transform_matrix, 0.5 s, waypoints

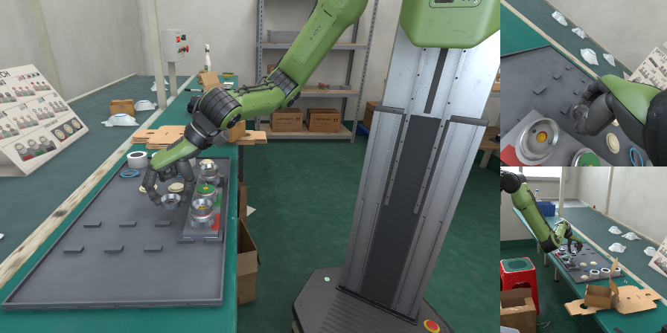R 457 -417 817, 4 -3 -100, 66 -75 5, 38, tips 15 20 124, 23 73 125, 7 73 125, -10 42 56. Base. Camera 820 23 1150, -76 -49 -43, -55 84 1
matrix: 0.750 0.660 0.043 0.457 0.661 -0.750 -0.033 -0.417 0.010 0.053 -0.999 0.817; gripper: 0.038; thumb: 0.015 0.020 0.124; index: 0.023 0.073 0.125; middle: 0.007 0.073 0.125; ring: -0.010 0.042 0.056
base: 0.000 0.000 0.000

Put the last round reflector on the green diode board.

matrix: 0.789 0.613 0.040 0.385 0.615 -0.788 -0.033 -0.389 0.012 0.050 -0.999 0.853; gripper: 0.023; thumb: 0.016 0.029 0.123; index: 0.023 0.069 0.125; middle: 0.007 0.069 0.124
